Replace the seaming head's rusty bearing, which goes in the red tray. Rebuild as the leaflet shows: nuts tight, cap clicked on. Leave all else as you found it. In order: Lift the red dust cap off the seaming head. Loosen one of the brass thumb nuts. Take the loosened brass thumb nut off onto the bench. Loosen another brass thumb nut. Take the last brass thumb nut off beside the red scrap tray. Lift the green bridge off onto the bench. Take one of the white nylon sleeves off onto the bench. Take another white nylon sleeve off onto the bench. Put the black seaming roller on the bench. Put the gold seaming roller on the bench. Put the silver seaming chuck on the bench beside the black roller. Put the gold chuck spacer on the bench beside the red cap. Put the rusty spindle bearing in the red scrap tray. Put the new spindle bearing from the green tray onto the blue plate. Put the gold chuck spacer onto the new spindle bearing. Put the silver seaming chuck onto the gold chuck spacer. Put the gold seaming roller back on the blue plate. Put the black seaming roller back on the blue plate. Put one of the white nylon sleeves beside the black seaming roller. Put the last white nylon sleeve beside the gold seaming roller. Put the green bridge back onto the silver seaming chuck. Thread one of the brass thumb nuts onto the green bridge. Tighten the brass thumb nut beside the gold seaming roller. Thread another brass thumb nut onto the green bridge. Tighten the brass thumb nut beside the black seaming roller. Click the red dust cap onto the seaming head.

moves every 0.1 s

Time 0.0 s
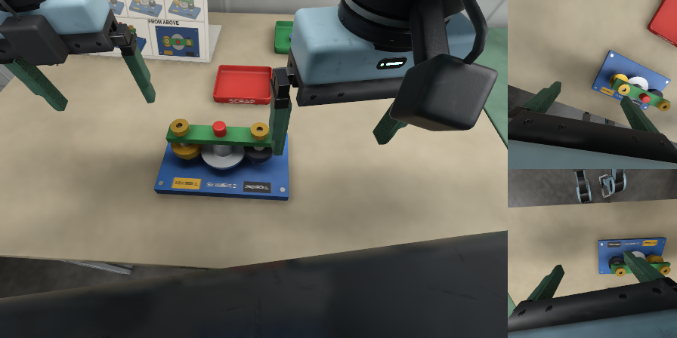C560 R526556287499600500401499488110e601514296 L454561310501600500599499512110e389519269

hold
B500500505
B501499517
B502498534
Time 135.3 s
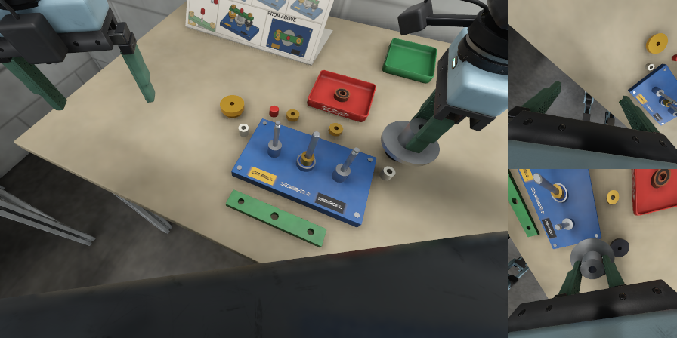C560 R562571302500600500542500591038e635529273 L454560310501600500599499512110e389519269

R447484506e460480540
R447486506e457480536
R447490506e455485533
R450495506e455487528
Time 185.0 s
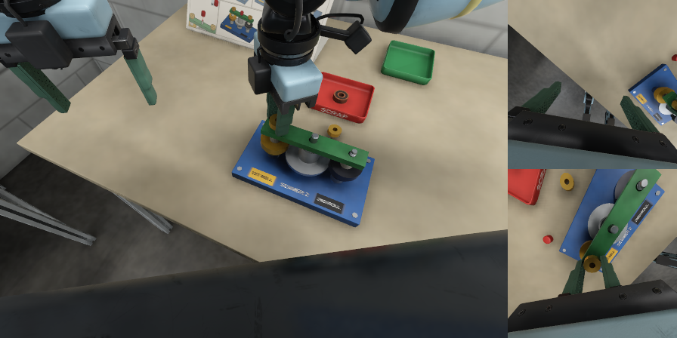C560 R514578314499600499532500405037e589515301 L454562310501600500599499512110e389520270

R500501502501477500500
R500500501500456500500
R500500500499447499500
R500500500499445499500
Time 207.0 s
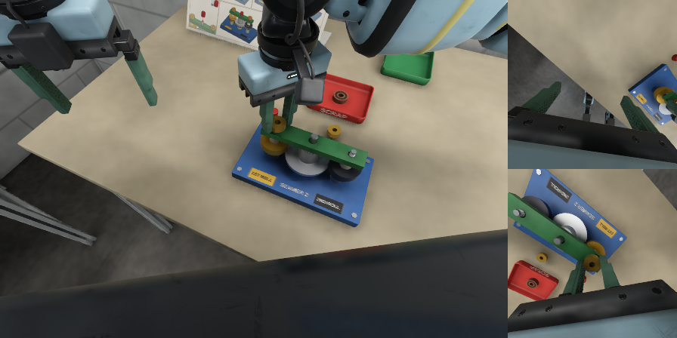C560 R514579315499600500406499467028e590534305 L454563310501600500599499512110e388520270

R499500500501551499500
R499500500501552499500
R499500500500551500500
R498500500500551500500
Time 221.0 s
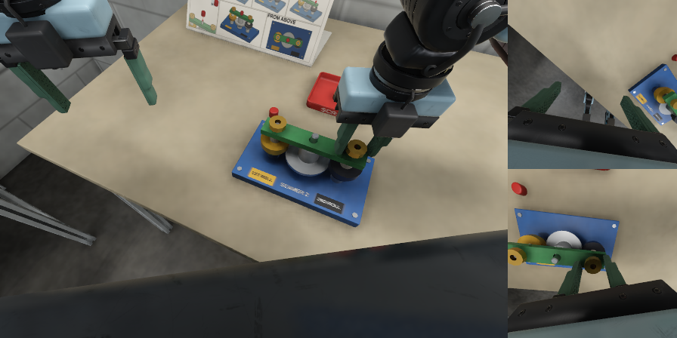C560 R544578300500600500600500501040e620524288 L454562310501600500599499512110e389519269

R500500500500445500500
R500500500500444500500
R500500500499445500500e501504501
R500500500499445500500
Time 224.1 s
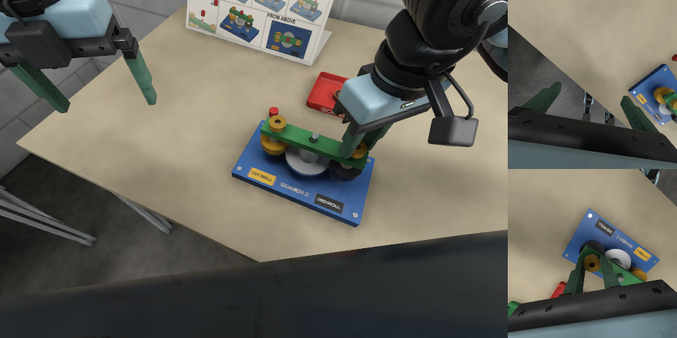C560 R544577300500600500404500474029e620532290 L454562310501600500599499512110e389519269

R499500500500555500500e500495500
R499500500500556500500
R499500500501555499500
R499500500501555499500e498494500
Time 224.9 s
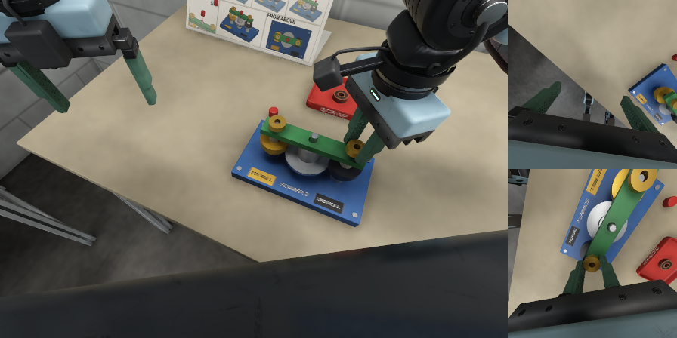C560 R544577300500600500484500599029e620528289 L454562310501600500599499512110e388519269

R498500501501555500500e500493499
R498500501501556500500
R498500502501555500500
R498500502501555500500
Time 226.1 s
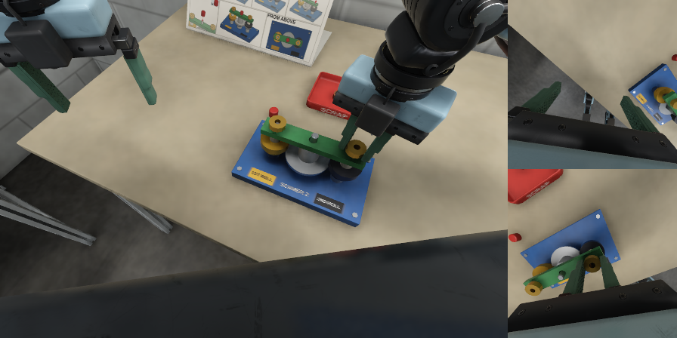C560 R544578300499600499572500430028e620521287 L454562310501600500599499512110e388519269

R500500502501552499512
R500500502501533499500
R500500501501507500500
R500499500500478500500
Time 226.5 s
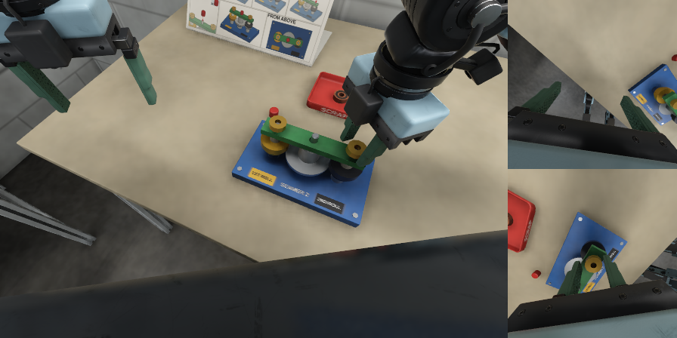C560 R544578300500600500532500405040e620520287 L454562310501600500599499512110e389519269

R500500500499456500500e500503501
R500500500499447500500
R500500500500445500500
R500500500500444500500e499505502
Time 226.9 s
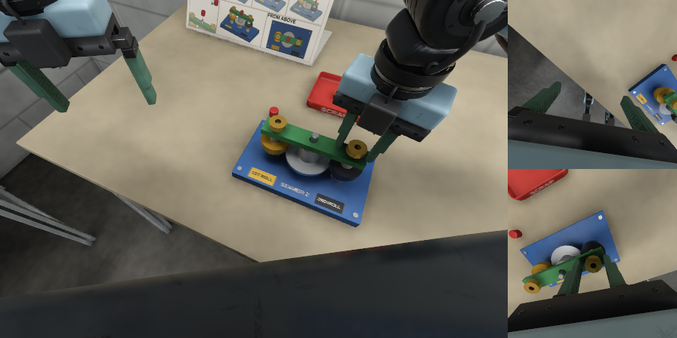C560 R544577300500600500587500451040e620522287 L454562310501600500599499512110e389519269

R500500500500445500500
R500500500500445500500
R500501500499445500500e501505501
R500500500499444500500
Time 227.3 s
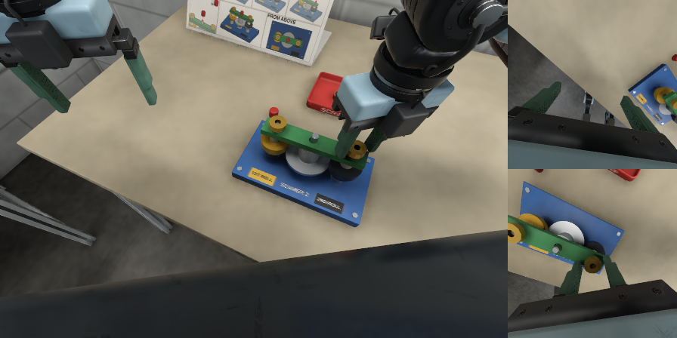C560 R544578300500600500595500532040e620525288 L454562310501600500599499512110e389519269

R500500500500445500500
R500500500500444500500e500504501
R500500500499445500500
R500500500499445500500
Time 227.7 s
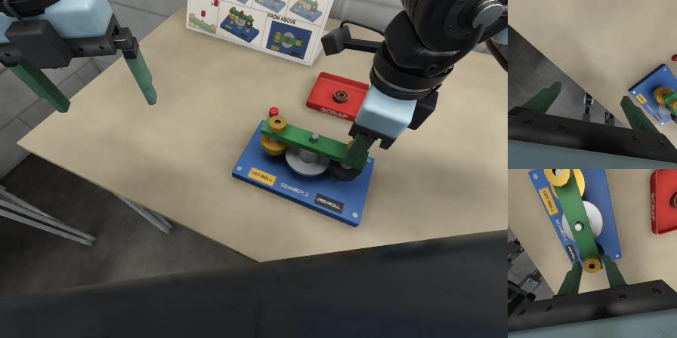C560 R544578300500600500540500592040e620527289 L454562310501600500599499512110e389519269

R500501499499445500500e501506501
R500500499499444500500
R500499500500444501500e500504500
R499500500500445501500
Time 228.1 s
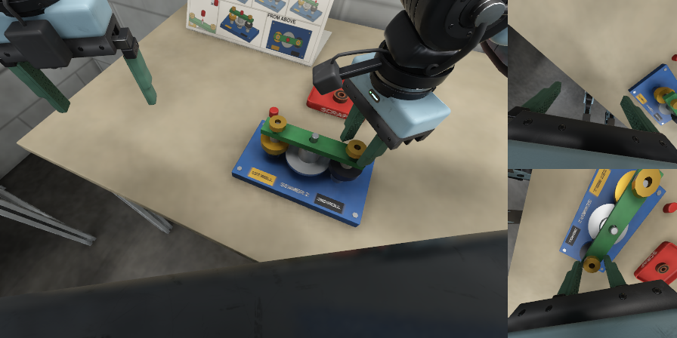C560 R544578300500600500458500591040e620529289 L454562310501600500599499512110e389519269

R500501500499445500500
R500500500499445500500e499503501
R500500500500444500500
R500500500500445500500
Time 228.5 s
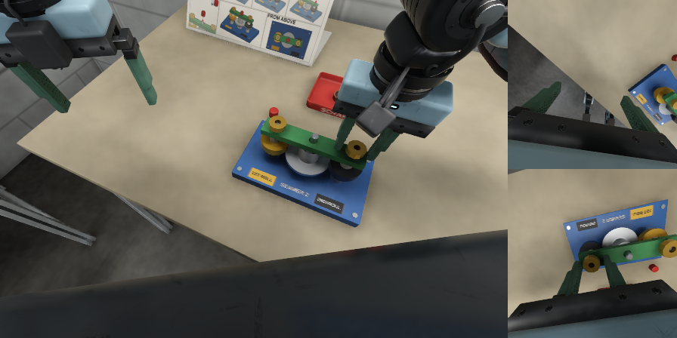C560 R544578300500600500405500530040e620531290 L454562310501600500599499512110e389519269

R500500500499445500500e499503502
R500500500499444500500
R500500500500445500500
R500500500500445500500e499503501
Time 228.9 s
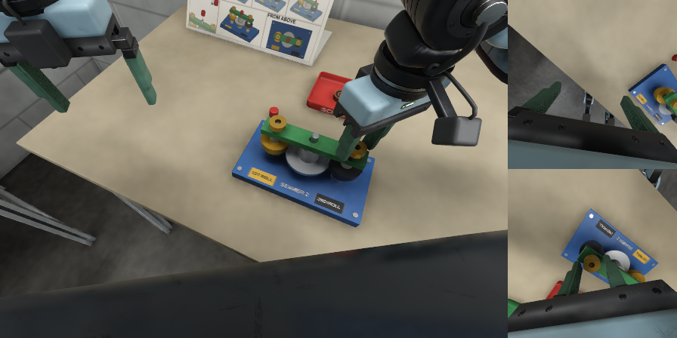C560 R544577300500600500413500450040e619533290 L454562310501600500599499512110e389519269

R500500500500448500478
R500500500500468500500
R500501500500488500500
hold
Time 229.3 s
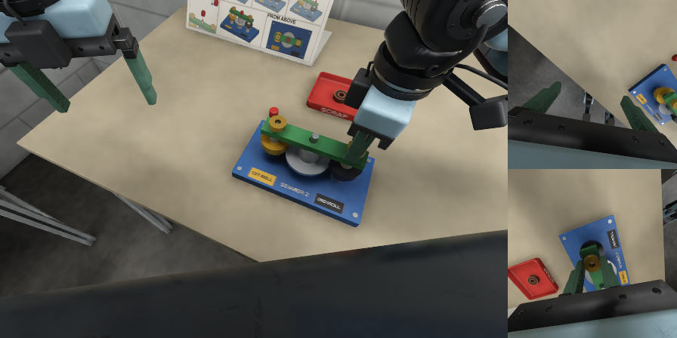C560 R544578300500600501448500415028e619534290 L454562310501600500599499512110e389519269

hold
hold
hold
R500500500500523500500
R500500500500546500500
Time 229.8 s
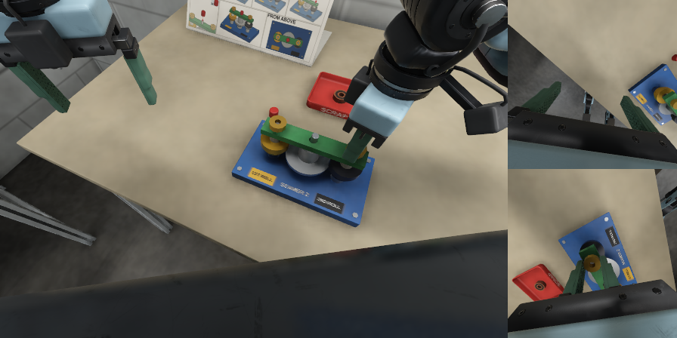C560 R544578300500600500430500429028e619534290 L454562310501600500599499512110e389519269

R500500500500555500500e500493499
R500500500500556500500
R499500500501555500500
R499500500501555500500e500496500
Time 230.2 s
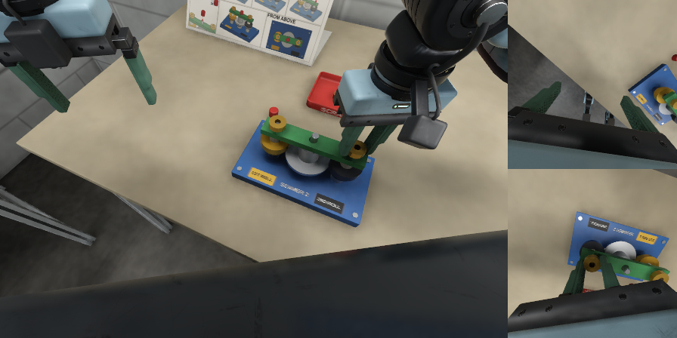C560 R544578300500600500400500505028e619532290 L454562310501600500599499512110e388519269

R499500500500555500500
R499500500500555500500e499494499
R499500500501555499500
R498500500501556499500e499493500
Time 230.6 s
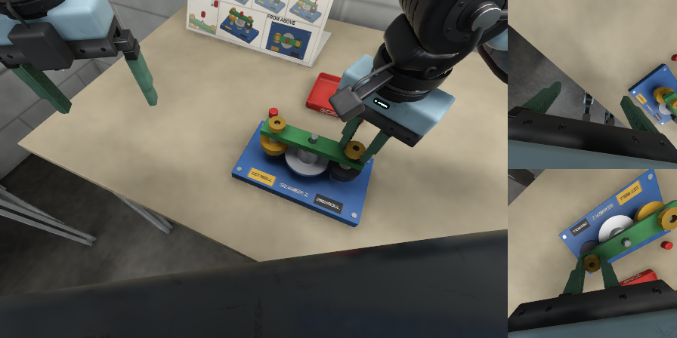C560 R544578300500600500437500578028e620531289 L454563310501600500599499512110e388520270

R498500500501555500500
R498500500501555500500
R498500501501555500500e501494499
R498500501501555500500
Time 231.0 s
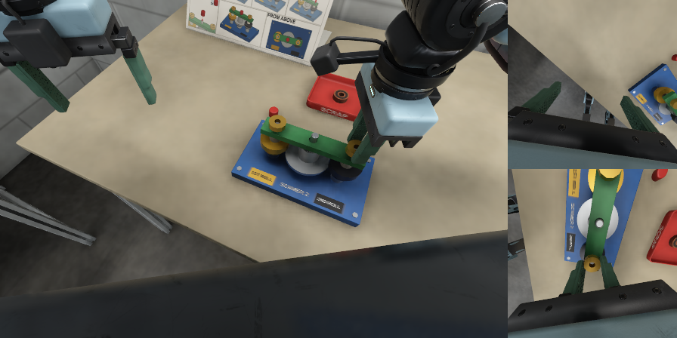C560 R544578300500600500514500599028e620528289 L454562310501600500599499512110e388519269

R498500501501555500500
R498500502501556500500e499492499
R498500502502555500500
R498500502502555500500
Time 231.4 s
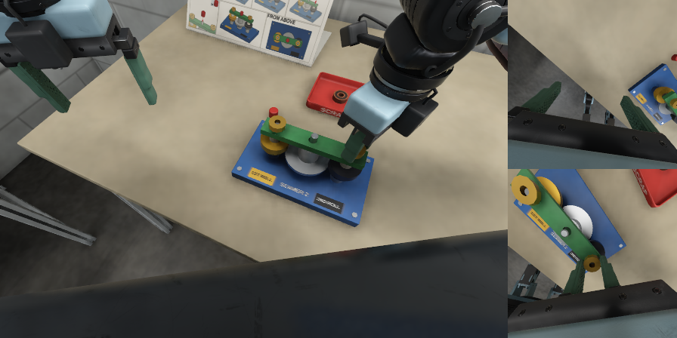C560 R544578300500600499583500555028e620526288 L454562310501600500599499512110e388519270

R498500502502556500500
R499500502502555500500e500493498
R499500503501556499500
R499500503501556499500
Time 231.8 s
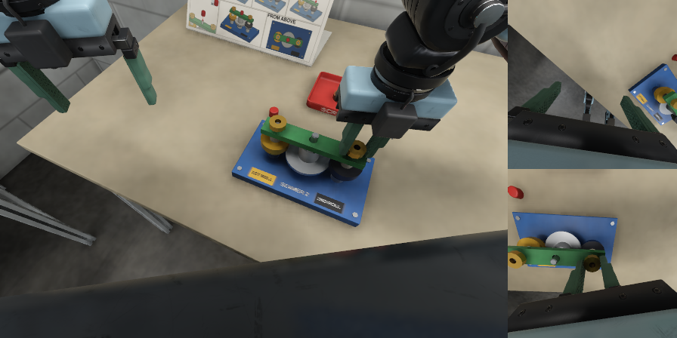C560 R544578300500600499597500474028e620523288 L454562310501600500599499512110e389519270

R499500503502555499500e499491499
R500500503502555499500
R500500502501555499500
R500500502501552499512
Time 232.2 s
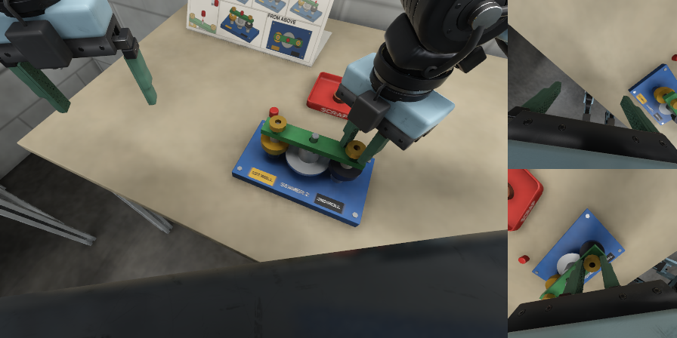C560 R544578300500600500547500412029e620521287 L454562310501600500599499512110e389519270

R500500502501532499500e499493499
R500500501500507500500
R500499500500478500500
R500500500500456500500
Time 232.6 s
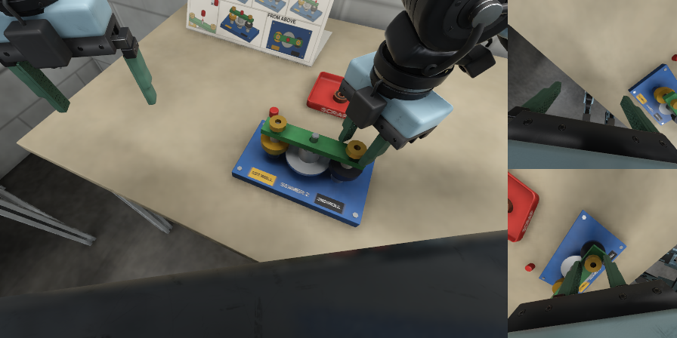C560 R544578300500600500551500414040e620520287 L454562310501600500599499512110e389519269

R500501500500446500500
R500501500499444500500e499505502
R500500500499444500500
R500500500500445500500
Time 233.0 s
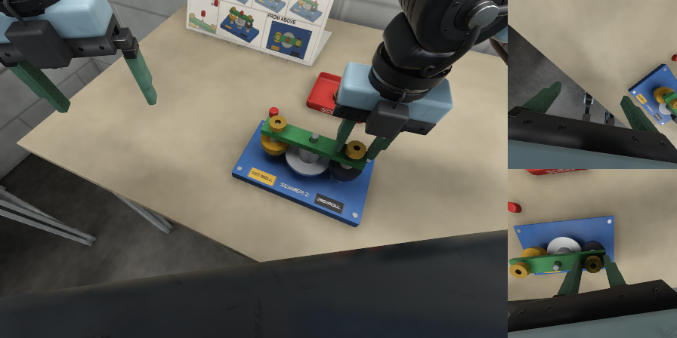C560 R544578300500600500598500480040e620523288 L454562310501600500599499512110e389519269

R500500500500445500500e501505501
R500500500500445500500
R500500500500445500500
R500500500499444500500e501505501
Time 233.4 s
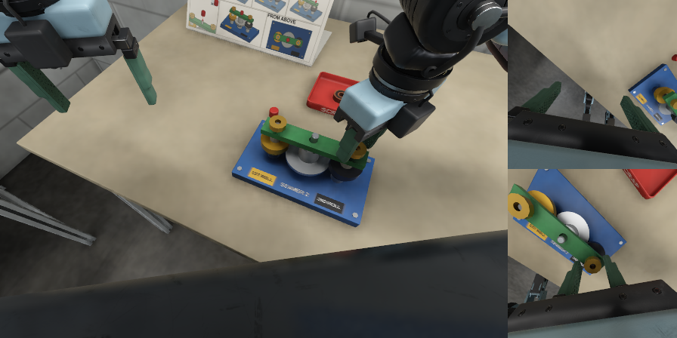C560 R544578300500600500580500560040e620526288 L454562310501600500599499512110e389519269

R500500500499445500500
R500500500500445500500e501502500
R500500500499445500500
R500500500499445500500
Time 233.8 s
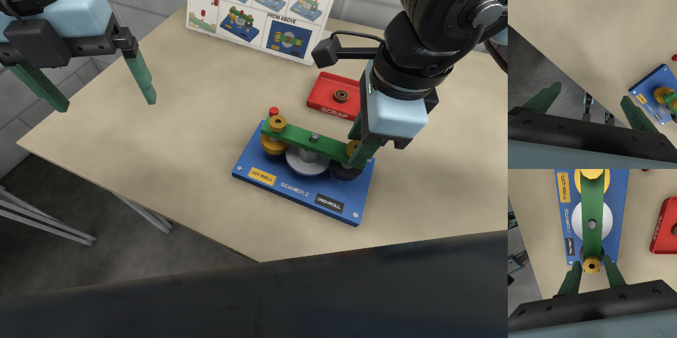C560 R544578300500600500510500600040e620527289 L454562310501600500599499512110e389519269

R500500500499445501500
R500500500500445500500e500504501
R500500500500444500500
R500500500499445500500e499503501
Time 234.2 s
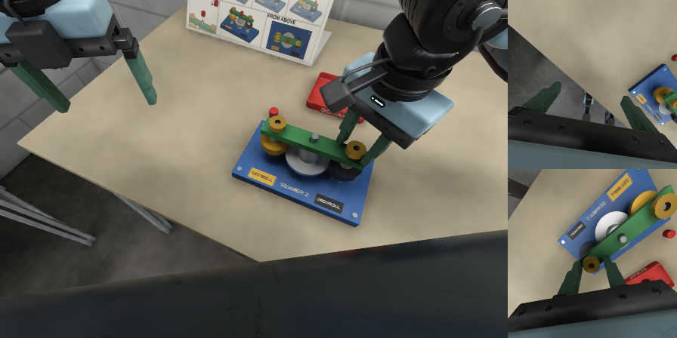C560 R544578300500600500433500574040e620530289 L454562310501600500599499512110e389519269

R500501500499445500500
R500500500500445500500
R500500500500445500500e500503501
R500500499499444500500
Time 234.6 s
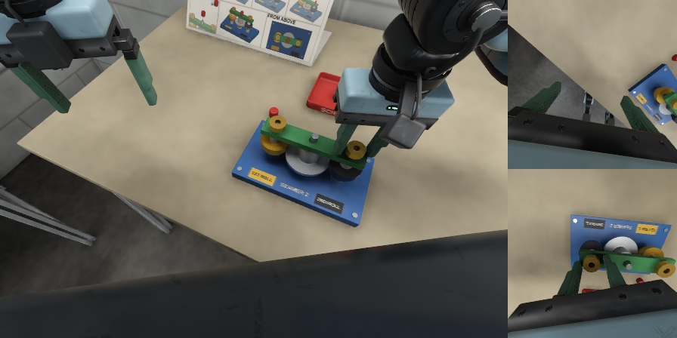C560 R544578300500600501400500500040e619532290 L454562310501600500599499512110e389519269

R500500499499444500500
R500500500499444500500e500504501
R500500500500445500500
R500500500500449500478
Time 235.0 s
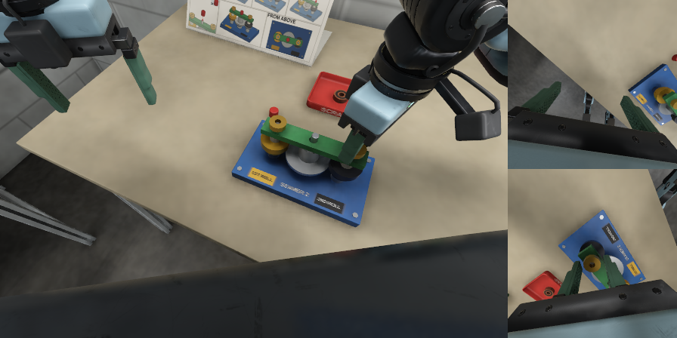C560 R544578300500600500433500426040e619534290 L454562310501600500599499512110e389519269

R500500500500467500500
R500500500500488500500
hold
hold
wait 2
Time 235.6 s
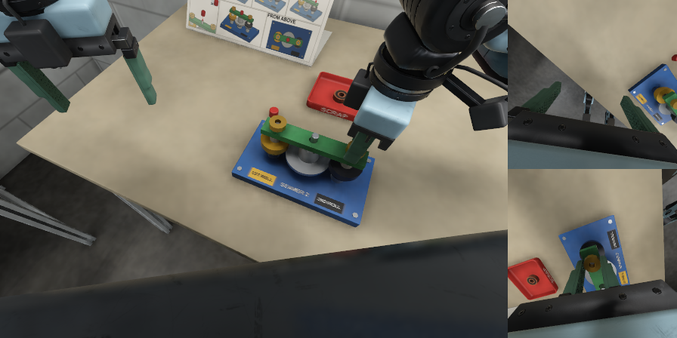C560 R544578300500600501448500414028e619535290 L454562310501600500599499512110e389519269

R500500500500523500500e501495499
R500500500500547500500
R500500500500555500500
R500500500500555500500e500494499
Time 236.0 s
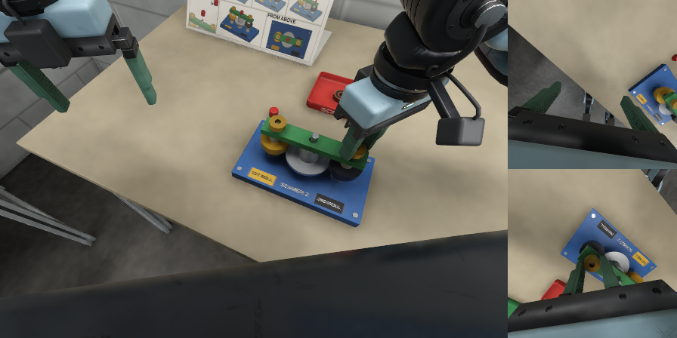C560 R544578300500600500407500464028e619534290 L454562310501600500599499512110e389519269

R499500500501555500500
R499500500501555500500
R499500500500555500500e500496501
R499500500500555500500
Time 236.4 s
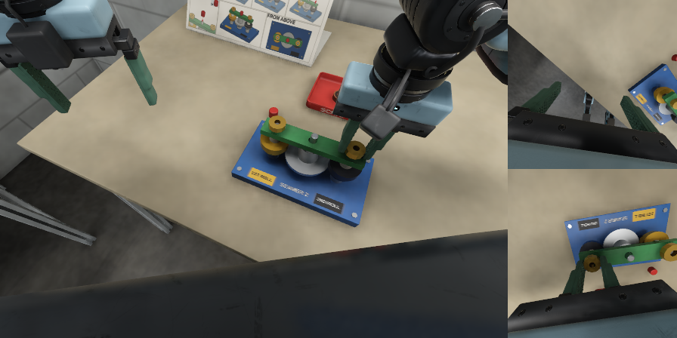C560 R544579300500600500411500545028e620532290 L454562310501600500599499512110e388520269

R499500500501555500500e499493499 Le500501500
R498500500501556500500
R498500500500555500500
R498500500500555500500e498494500
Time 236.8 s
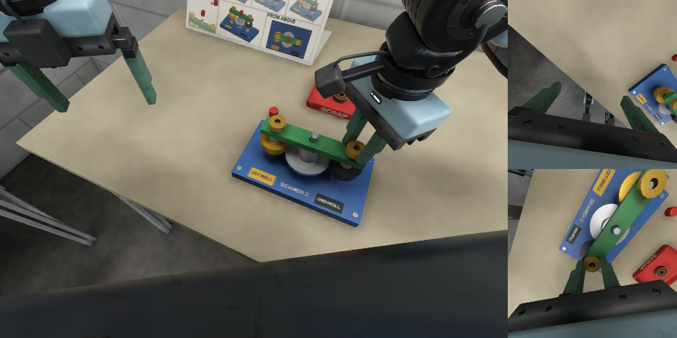C560 R544578300500600500473500596028e620530289 L454562310501600500599499512110e388519269

R498500501501556500500
R498500501501555500500
R498500501501555500500e500494499
R498500501501555500500
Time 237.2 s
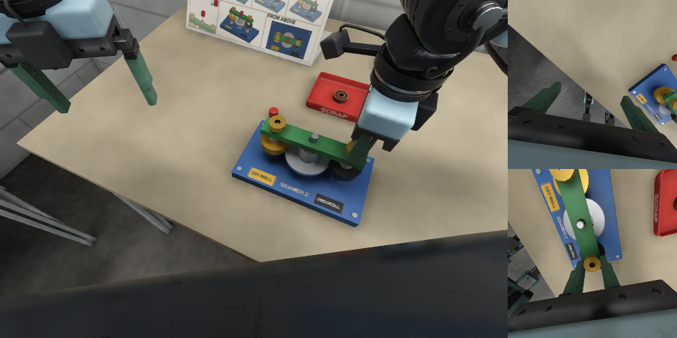C560 R544578300500600499554501584028e620527289 L454562310501600500599499512110e388519269

R498500502501555500500
R498500502501555499500e498492500
R498500502501556499500
R499500502502556499500
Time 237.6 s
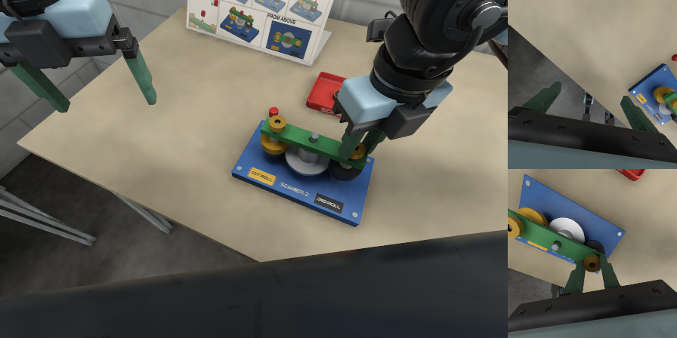C560 R544578300500600499599501516028e620525288 L454562310501600500599499512110e388519270

R499500502502555499500e499492499
R499500502501555499500
R499500502501555499500
R500500502501555499500
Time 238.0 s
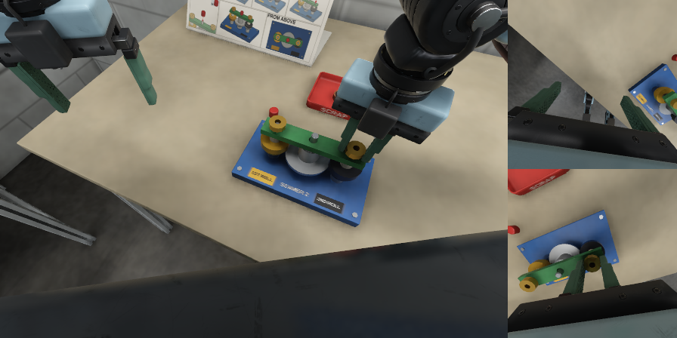C560 R544578300499600500578500438028e620523288 L454562310501600500599499512110e389519270

R500500502501555499500e498492499
R500500502501552499512
R500500502501532499500
R500500501500507500500
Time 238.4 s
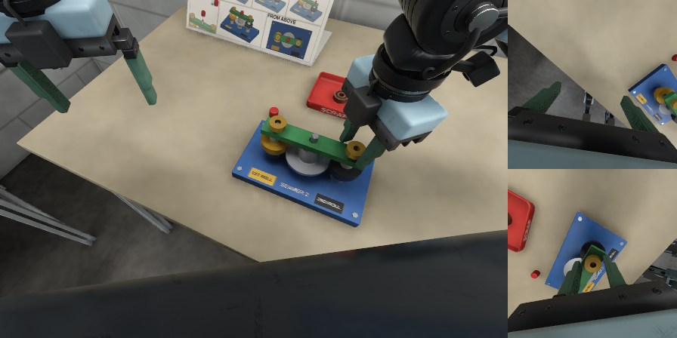C560 R544578300500600500530500405040e620520287 L454562310501600500599499512110e389519269

R500500500500478500500
R500500500500456500500e500504501
R500500500500446500500
R500500500500445500500e500504501
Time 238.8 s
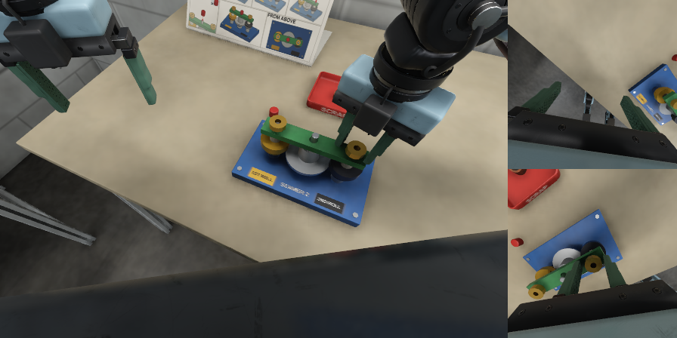C560 R544578300500600500582501442040e620522287 L454562310501600500599499512110e389519269

R500500500499444500500
R500500500499445500500
R500500500500444500500e500504501
R500501500500445500500
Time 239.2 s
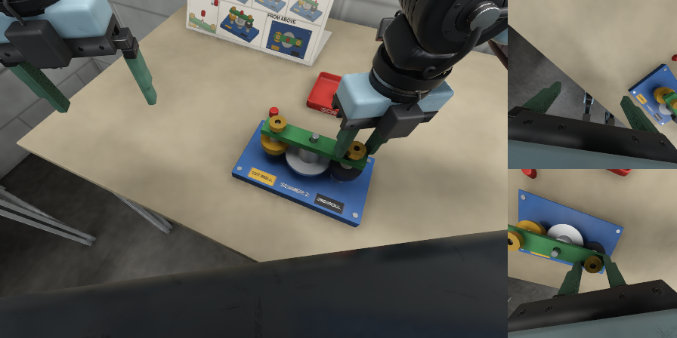C560 R544578300500600500597500522040e620524288 L454562310501600500599499512110e389519269

R500500500500445500500
R500500500500445500500e501506501
R500500500499445500500
R500500500499445500500e500504501
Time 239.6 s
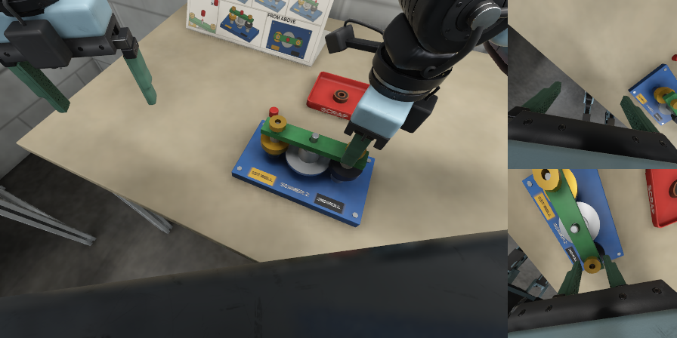C560 R544578300500600500549500587040e620527289 L454562310501600500599499512110e389519269

R500500500499445500500
R500500500500445500500
R500500500500446501500e500504500
R500500500499445500500
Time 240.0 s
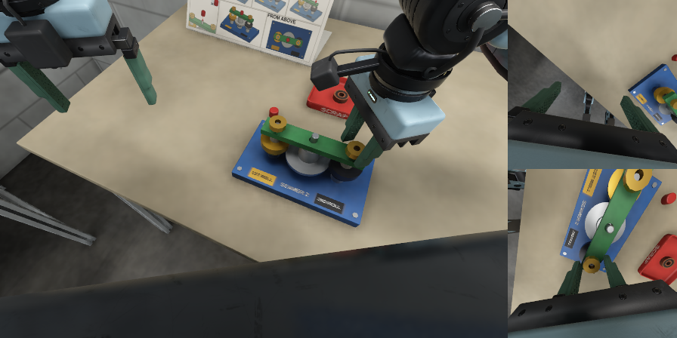C560 R544578300500600500469500595040e620529289 L454562310501600500599499512110e389519269

R500500500499445500500
R500501500499445500500e500505501
R500500500500445500500
R500500500500445500500e500503501
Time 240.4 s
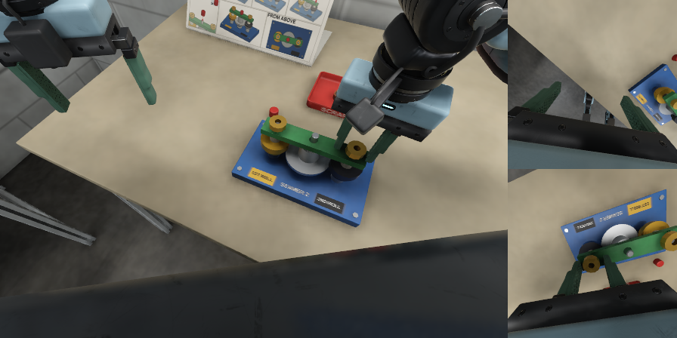C560 R544578300500600500408500540040e620531290 L454562310501600500599499512110e389519269

R500500500499445500500
R500500500499445500500
R500500500499445500500e500504501
R500500500500445500500
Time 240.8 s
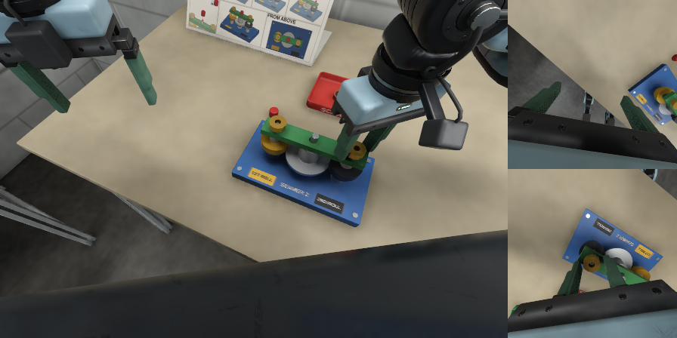C560 R544578300500600500408500460040e619533290 L454562310501600500599499512110e389519269

R500500500500444500500e501501500
R500500499499448500478
R500500500499469500500
R500501500500488500500
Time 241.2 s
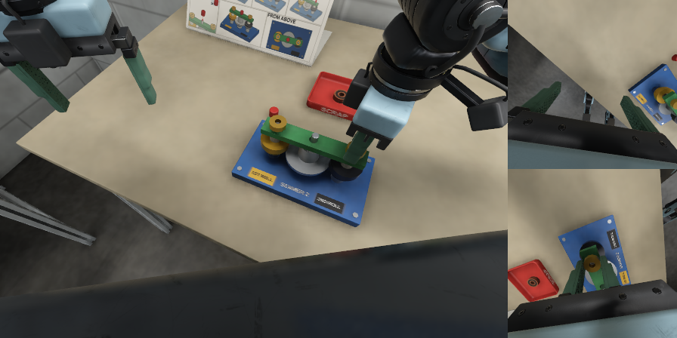C560 R544578300500600500447500415028e619534290 L454562310501600500599499512110e389519269

hold
hold
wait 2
R500500500500522500500
R500500500500543500500
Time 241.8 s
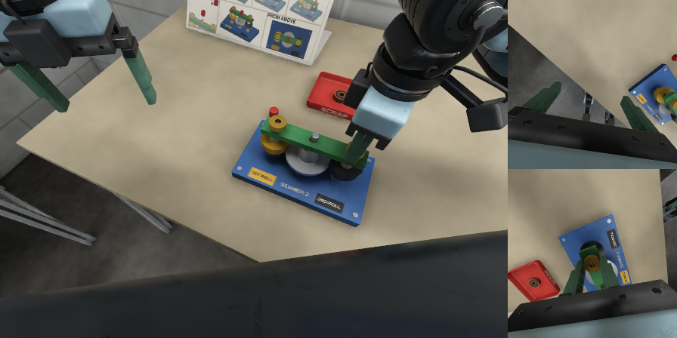C560 R544578300500600500437500422028e619534290 L454562310501600500599499512110e389519269

R500500500501551500500e500495499
R499500500501551500500
R499500500501551500500
R499500500501551500500e500494500
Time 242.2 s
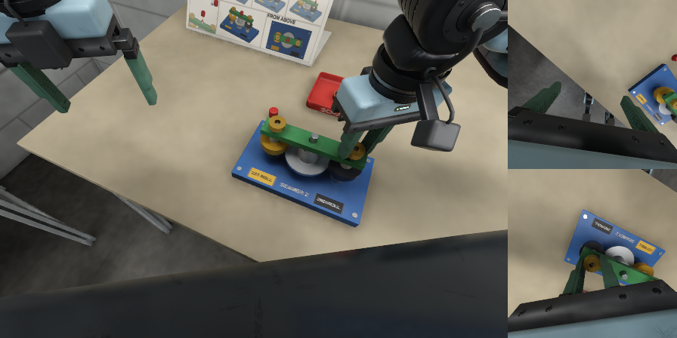C560 R544578300500600500401500487028e619533290 L454562310501600500599499512110e388519269

R499500500501551500500
R499500500500551500500
R499500500500552500500e499494499
R499500500501551499500
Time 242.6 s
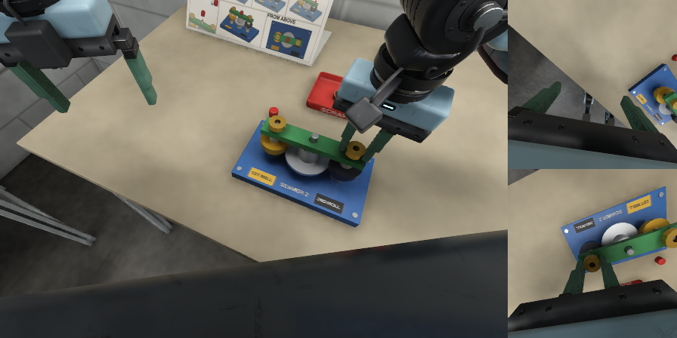C560 R544578300500600500420500560028e620531289 L454562310501600500599499512110e388519269

R498500500501551499500
R498500500500551500500e499496500
R498500501500551501500
R498500501501551500500e500493499
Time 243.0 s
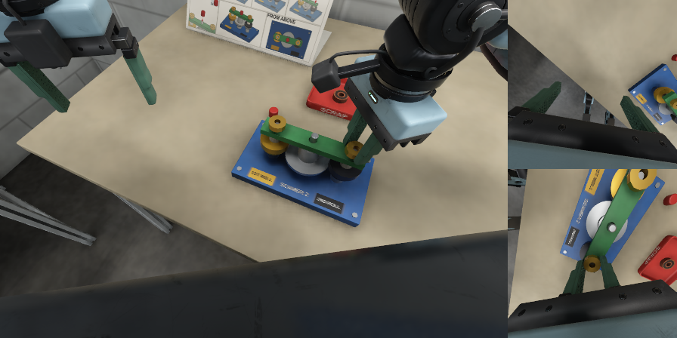C560 R544578300500600500485500599028e620529289 L454562310501600500599499512110e388519269

R498500501501552500500
R498500501501551500500
R498500501501551500500
R498500502501551500500e500494499
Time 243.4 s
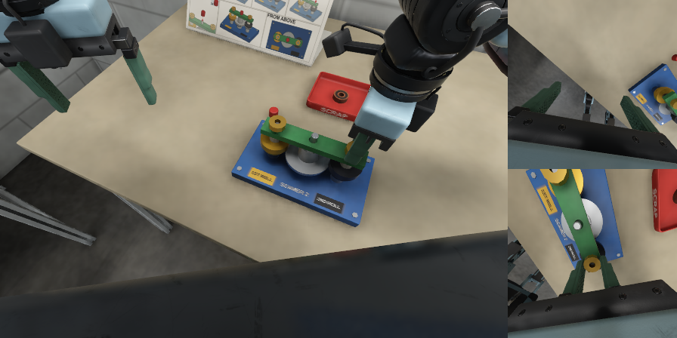C560 R544578300500600499559501581028e620527289 L454562310501600500599499512110e388519269

R498500502502551500500
R498500502502552499500
R499500502501552499500e500493499
R499500502501552500500
